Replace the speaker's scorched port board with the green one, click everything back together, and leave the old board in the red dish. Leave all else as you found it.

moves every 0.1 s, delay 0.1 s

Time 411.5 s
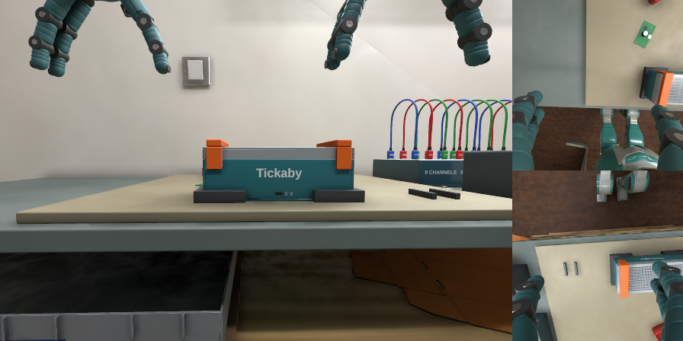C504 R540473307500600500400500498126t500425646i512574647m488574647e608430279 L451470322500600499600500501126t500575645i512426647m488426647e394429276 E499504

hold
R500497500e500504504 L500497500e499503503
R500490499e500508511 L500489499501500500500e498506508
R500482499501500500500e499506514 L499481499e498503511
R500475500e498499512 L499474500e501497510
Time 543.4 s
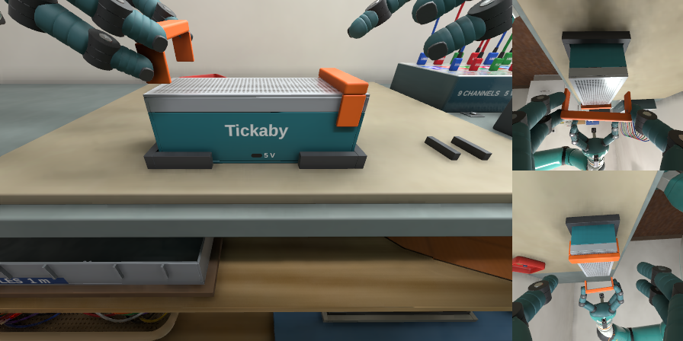C534 R531495300423563499501500400095t500443645i512555647m488556647e634458252 L481503301578562507499491600073t500544645i512454647m488454646e375441259 E500533

R523469497
R517477498
R509487499
R503496500
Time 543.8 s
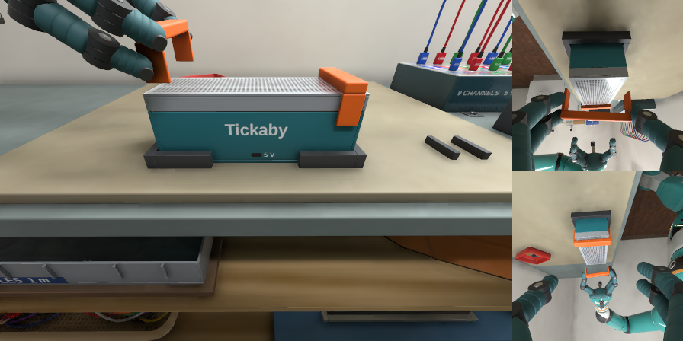C534 R539485299422563499501500400096t500443645i512555647m488556647e636451245 L481503301578562507499491600073t500544645i512454647m488454646e375441259 E500533

hold
hold
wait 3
R500501500 L499499500500501500500
hold
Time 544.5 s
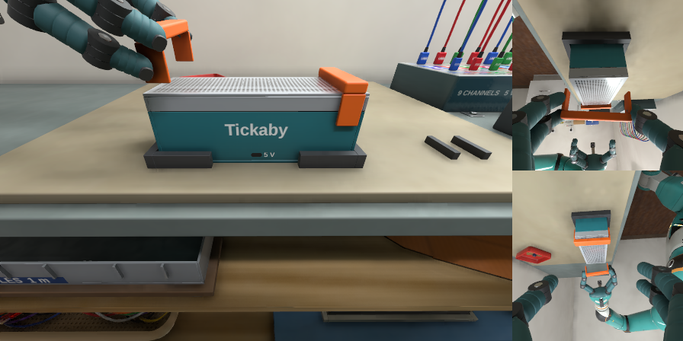C534 R539485299422563499501500400095t500443645i512555647m488556647e636451245 L481503301578562507499491600073t500544645i512454647m488454646e375441259 E500533

hold
hold
L500504500500499500500
L499507500500499499500
L499508500
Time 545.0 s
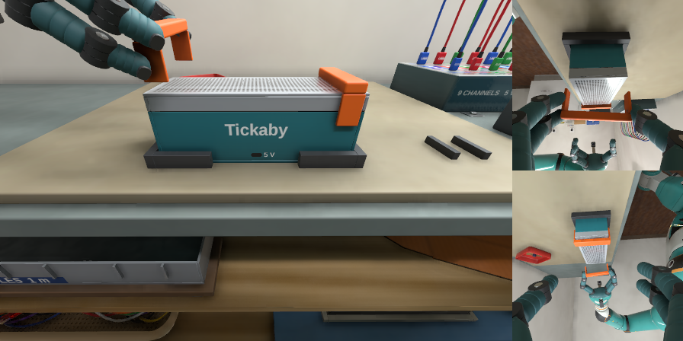C534 R539485299422563499501500400095t500443645i512555647m488556647e636451245 L480504301578562507499491600073t500544645i512454647m488454646e375442259 E500533

L499506501
L500503501
L500501502
L500501503497500500500
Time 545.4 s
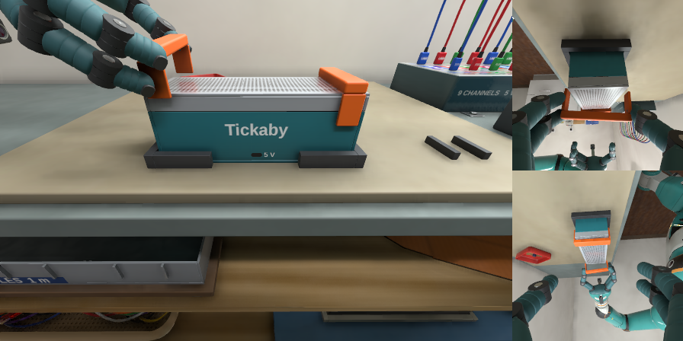C534 R539485299422563499501500400095t500443645i512555647m488556647e636451245 L480506302578562507498491600073t500544645i512454647m488454646e375443259 E500533

L500502503494500500500
L500502502494500500500
L500502502495500500500
L500504501
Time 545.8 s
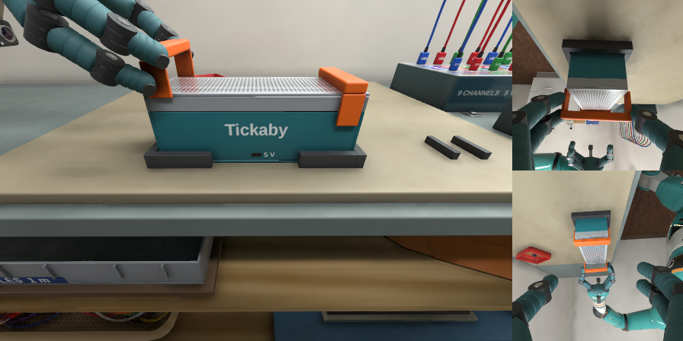C534 R539485299422563499501500400095t500443645i512555647m488556647e636451245 L480507302578562502499498600073t500544645i512454647m488454646e376444261 E500533

L500506500
hold
hold
hold
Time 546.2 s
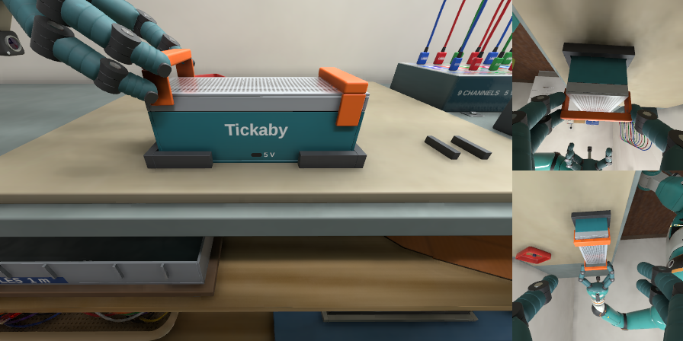C534 R539485299422563499501500400095t500443645i512555647m488556647e636451245 L480508302578562501499500600073t500544645i512454647m488454646e376445262 E500533

L500506500
L500511500
L500513500
L500511500
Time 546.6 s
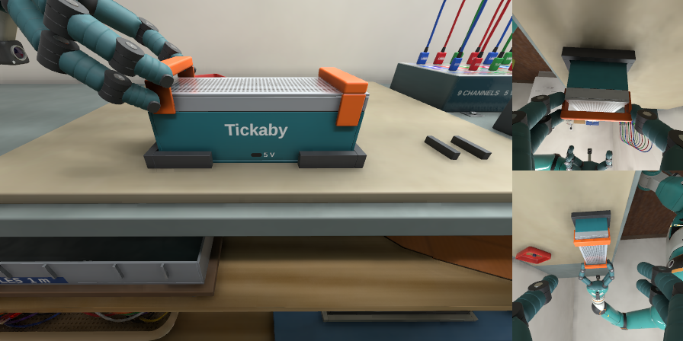C534 R539485299422563499501500400095t500443645i512555647m488556647e636451245 L480512302578562501499500600073t500544645i512454647m488454646e376447263 E500533

L500512500
L500514500
L500514500
L500512500
